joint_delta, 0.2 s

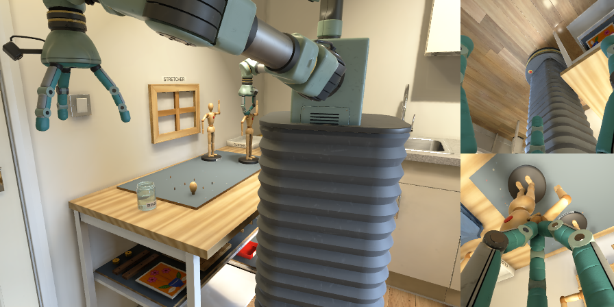R joints 106 74 -104 57 -124 113 110, 428 -667 300, 1 -1 -100, 96 27 1, 0, tips 0 -7 148, 8 4 147, -7 4 148. L joints 120 67 -104 88 -127 132 -52, 453 475 406, 0 0 -100, 91 -42 0, 142, tips 0 82 147, 71 -41 147, -71 -41 147. Torso joints 485. Base. Camera 14 917 475, 30 -92 -24, -95 -31 0

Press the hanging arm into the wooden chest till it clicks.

R513496493494491523485501t500509496i492495495m511493494 L501499500499500501499500 B500500500
